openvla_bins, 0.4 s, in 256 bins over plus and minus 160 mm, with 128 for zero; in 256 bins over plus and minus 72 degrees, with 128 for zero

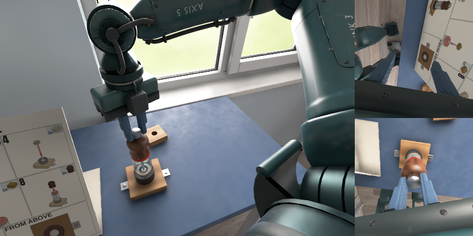R -92 29 382, 0 77 64, 75 -43 51, 24. L -287 175 232, 1 77 64, -30 -61 74, 66. Base. Head -35 40. Camera 466, 0 -77 -64

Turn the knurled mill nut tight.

128 128 128 127 177 169 43 128 128 128 128 128 128 153 128 128 128 128 128
